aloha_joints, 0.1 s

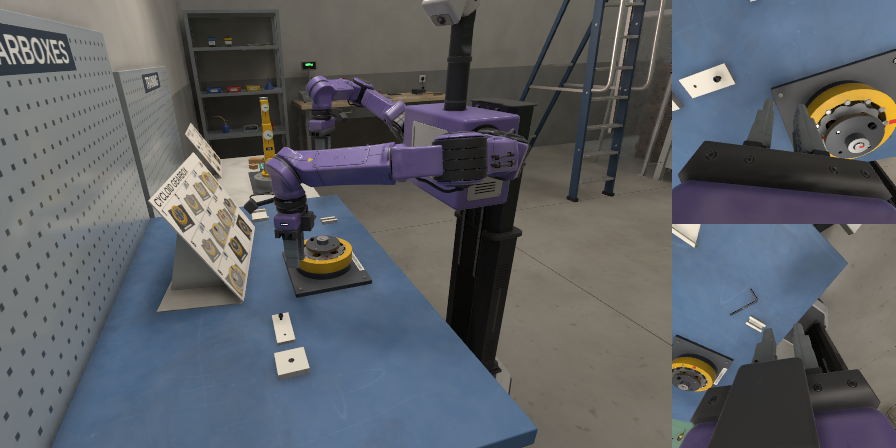R joints 147 69 53 127 77 114 -120, 380 -260 202, 0 0 -100, -71 -71 0, 26. L joints 106 40 70 81 -46 -99 -141, 584 226 93, 0 -1 -100, -49 -87 1, 28. Torso joints 717. Base. Camera 702 979 514, -25 -88 -41, -96 29 -3
[1.845, 0.693, 1.224, 1.409, -0.798, -1.729, -2.461, 0.29, 2.559, 1.197, 0.931, 2.211, 1.347, 1.992, -2.103, 0.27, 0.717, 0.000, 0.000, 0.000]

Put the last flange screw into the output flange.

[1.785, 0.691, 1.212, 1.217, -0.822, -1.701, -2.374, 0.29, 2.559, 1.195, 0.932, 2.209, 1.348, 1.993, -2.103, 0.27, 0.717, 0.000, 0.000, 0.000]
